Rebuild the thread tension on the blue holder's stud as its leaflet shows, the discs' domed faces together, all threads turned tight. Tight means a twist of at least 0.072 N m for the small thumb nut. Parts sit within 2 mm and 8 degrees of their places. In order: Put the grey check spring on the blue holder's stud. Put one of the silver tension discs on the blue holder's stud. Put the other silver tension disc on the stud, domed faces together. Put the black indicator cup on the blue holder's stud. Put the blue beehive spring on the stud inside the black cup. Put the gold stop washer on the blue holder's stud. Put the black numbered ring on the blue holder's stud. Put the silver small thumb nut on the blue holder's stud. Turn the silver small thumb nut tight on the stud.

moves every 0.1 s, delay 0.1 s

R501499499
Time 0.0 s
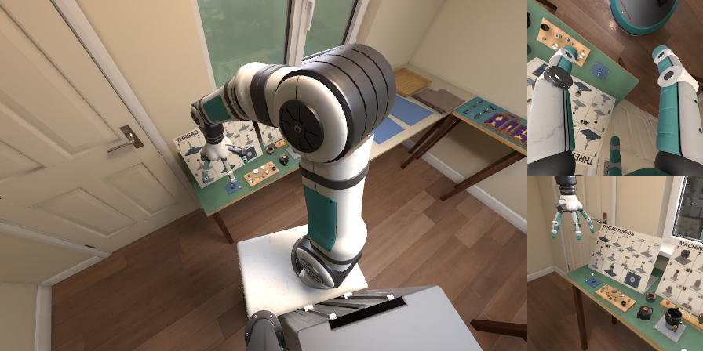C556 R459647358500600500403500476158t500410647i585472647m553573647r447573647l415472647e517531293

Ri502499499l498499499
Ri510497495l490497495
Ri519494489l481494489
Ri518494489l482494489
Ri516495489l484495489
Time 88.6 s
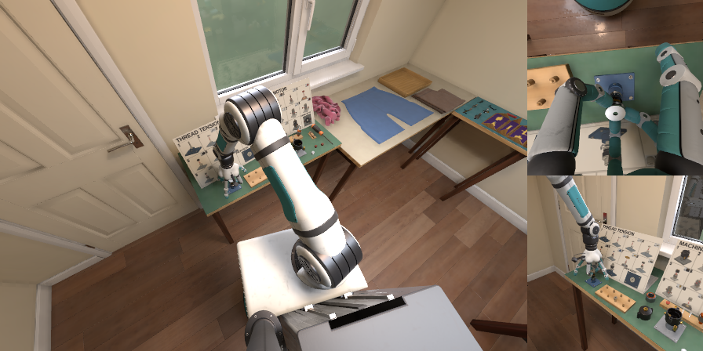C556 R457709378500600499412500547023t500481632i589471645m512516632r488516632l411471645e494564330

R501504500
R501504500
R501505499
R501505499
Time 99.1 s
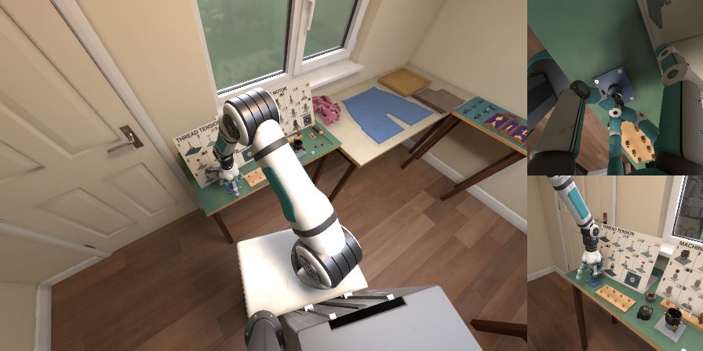C556 R457711378500600500574500567012t500486632i589471645m508512632r492512632l411471645e493566330

hold
Rt500503498m498498498r501497498
R501500499500498500500t500501500m500499500r500499500
Rt500499500m500501500r500501500
R501500499500494500500m500501500r499501500
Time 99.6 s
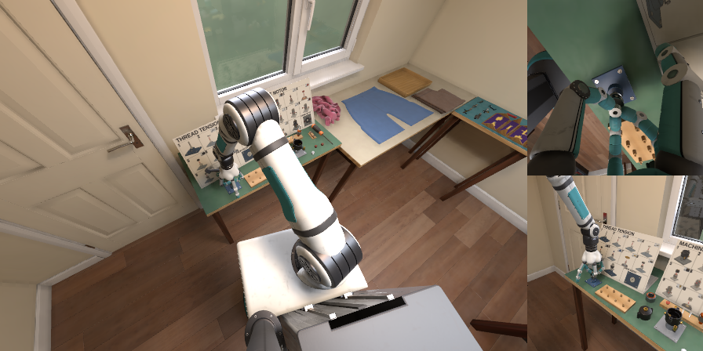C556 R457711378500600500574500567013t500486632i589471645m509512632r492512632l411471645e493566330

R501499499500476501500t500499500m500501500
R501499499500458501500t500499500m501501500r499501500
R501498499500449500500t500497500i503499499m502502500r498502500l497499499
R501498499500446500500
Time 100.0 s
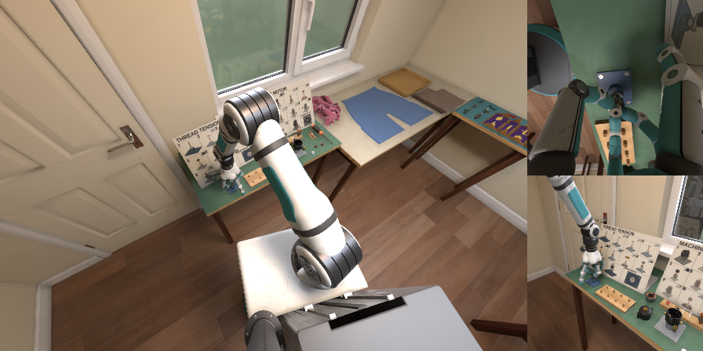C556 R457711378500600500540500592016t500484632i589471645m509514633r491513632l411471645e493566330

R501498500500446500500t500499500r499501500
R501498500500447500500i507498496l493498496
R501498500500447500500t500499500i512496492l487496492
R501498499500447500500t500499500i513496492l486495491
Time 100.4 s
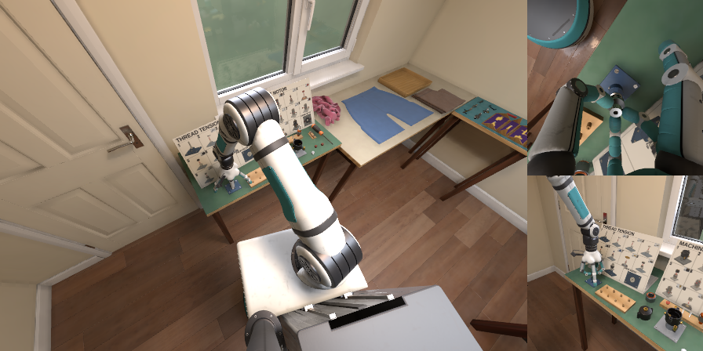C556 R457711378500600500463500593020t500483632i594470642m511515633r490514632l405469642e493565330

R501499499500447500500i511496493l487495490
R501499500500446501500i508497495l491497493
R501499500500446501500i507498494l494498495
R501498499500447500500i505498495l496499497
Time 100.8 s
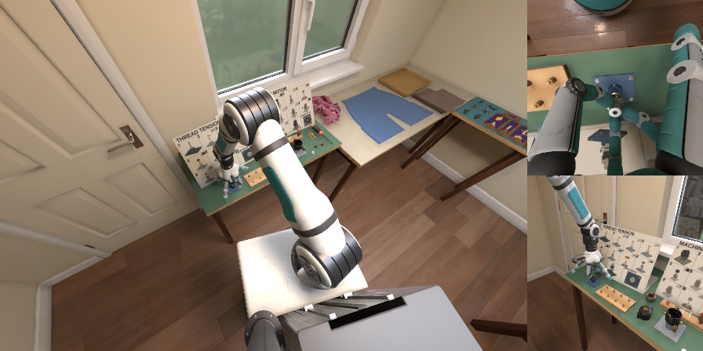C556 R457710378500600500408500538021t500482632i608465633m511515633r490514632l390464631e493565330

R501498499500447500500i503499497
R501498500500447500500
R501498500500457500500t500503500m498497500r501498500
R501499499500478500500t500504500m497496500r503496500
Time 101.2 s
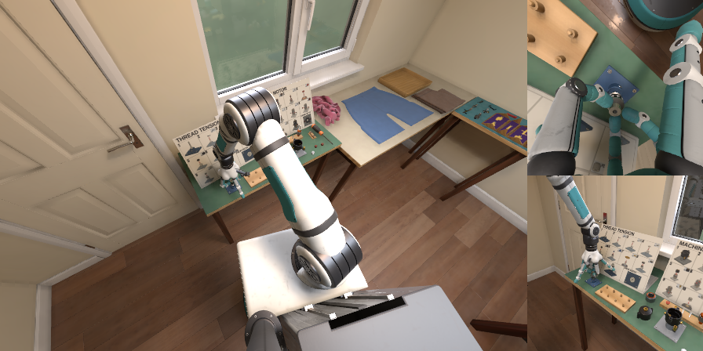C556 R457710378500600500407500463021t500482632i610464632m511515633r490514632l388464630e493565330

R501499499500505500500t500504501m497496500
R501499499500531500500t500504500m497496499r503496500
R501499499501548500500t500500499m500499499r500499499
R502499499501553500500t500502498i501500499m498498498r501498498l500500499
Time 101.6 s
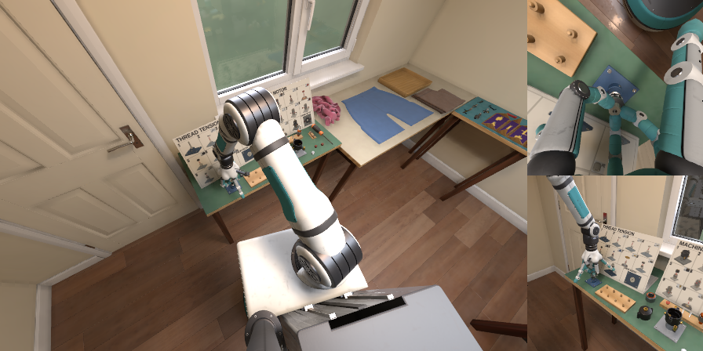C556 R457710378500600500402500481013t500485633i610464631m509512633r492512633l388464630e493565330

R502499499500553500500t500504496i498501502m497497496r502496496l503501503
R502499500500554500500t500505496i495502504r503495496l506502505
R502499500500554500500i494502505m496496497l507502505
R501499499500553500500t500504498i494502505l506502505
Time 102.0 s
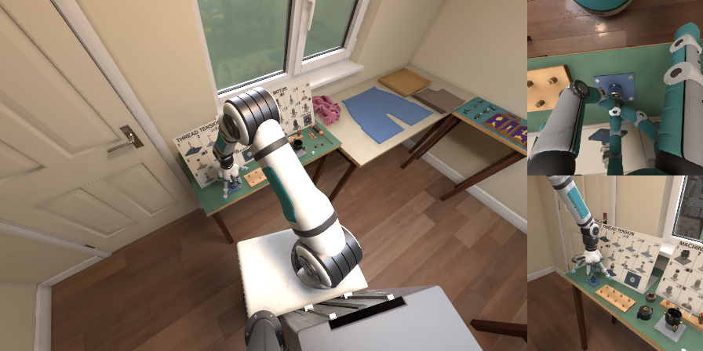C556 R457710378501600500418500557013t500486631i607465635m509511632r492512632l393465635e493565330

R502499499500553501500i494502505l506502504
R502499499500553501500l506502504
R502499499500553500500
R502499499500553500500t500504497r502495497l505502503
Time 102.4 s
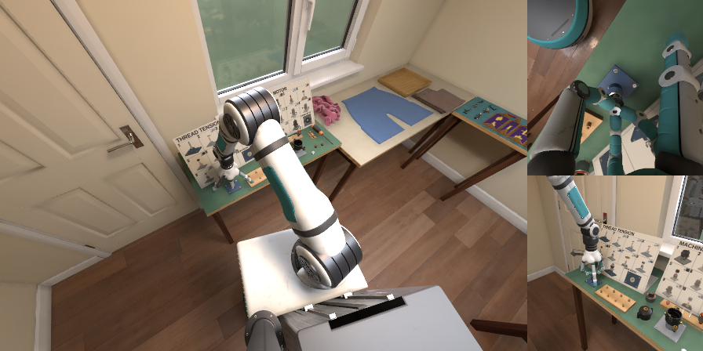C556 R457710378500600500482500598012t500486632i601467640m509511633r492512632l401468640e493565330

R502499499500553500500l505502503
R502499499500554500500
R502499499500552500500t500503498m496497497r501496498l503501502
R502499499500535500500t500502499m498499499r500498499l500499500
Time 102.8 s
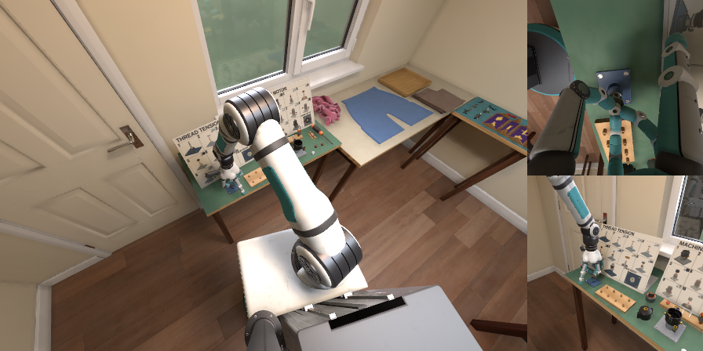C556 R457710378500600500557500582012t500486632i600468640m509511633r492512632l406470643e493565330

Rt500500499m500501500r500501500l498499499
Rt500499500r500501500
R501499498500497500500m501501500r499501500
R501499499500481500500t500499500r499501500l499500499
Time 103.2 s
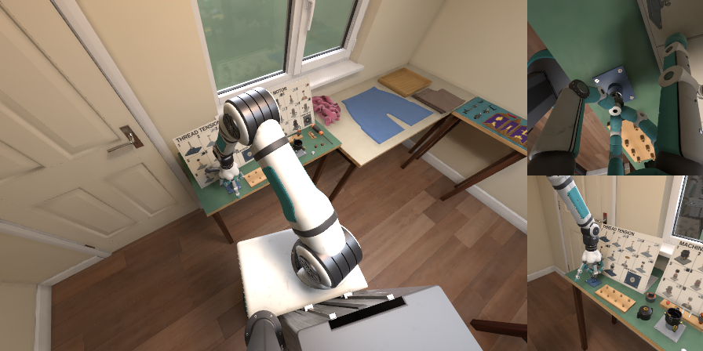C556 R457710378500600500573500568015t500485632i600468640m509512633r492513632l405469643e493565330

R501499499500461501500t500498500m502502500r498502500
R501499500500450501500t500497499
R501499500500447500500t500498500
R501499500500447500500i504499497l494498496
